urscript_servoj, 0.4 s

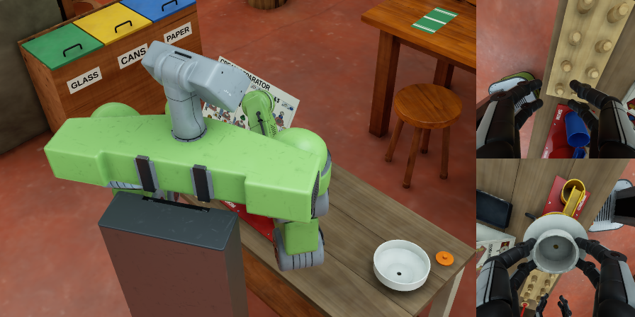R joints -26 -3 76 36 55 -142 -92, 497 10 957, 0 0 -100, -99 10 0, 57, tips 19 -36 146, 18 37 146, -18 37 146, -18 -36 146. L joints 10 5 42 59 130 134 -78, 542 280 859, 0 0 -100, 95 -31 0, 42, tips 18 29 147, 18 -29 147, -18 -29 146, -18 29 147. Torso joints 733. Base. Camera -713 -381 2174, 69 27 -68, 30 -95 -7
servoj([-0.4617, -0.0453, 1.3332, 0.6333, 0.9662, -2.4767, -1.6128]) # right
rq_move(139) # right
set_thumb([0.019, -0.036, 0.146]) # right
set_index([0.018, 0.037, 0.146]) # right
set_middle([-0.018, 0.037, 0.146]) # right
set_ring([-0.018, -0.036, 0.146]) # right
servoj([0.1785, 0.0950, 0.7270, 1.0242, 2.2759, 2.3414, -1.3620]) # left
rq_move(170) # left
set_thumb([0.018, 0.029, 0.147]) # left
set_index([0.018, -0.029, 0.147]) # left
set_middle([-0.018, -0.029, 0.146]) # left
set_ring([-0.018, 0.029, 0.147]) # left
set_torso([0.733])
set_base([0.000, 0.000, 0.0000])

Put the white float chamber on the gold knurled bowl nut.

servoj([-0.4607, -0.0444, 1.2946, 0.6770, 0.9727, -2.4854, -1.6072]) # right
rq_move(170) # right
set_thumb([0.019, -0.021, 0.143]) # right
set_index([0.018, 0.016, 0.142]) # right
set_middle([-0.018, 0.016, 0.142]) # right
set_ring([-0.018, -0.016, 0.142]) # right
servoj([0.1785, 0.0860, 0.7508, 1.0076, 2.2782, 2.3381, -1.3597]) # left
set_index([0.018, -0.030, 0.147]) # left
set_middle([-0.018, -0.029, 0.147]) # left
set_torso([0.732])
set_base([0.000, 0.000, -0.0001])
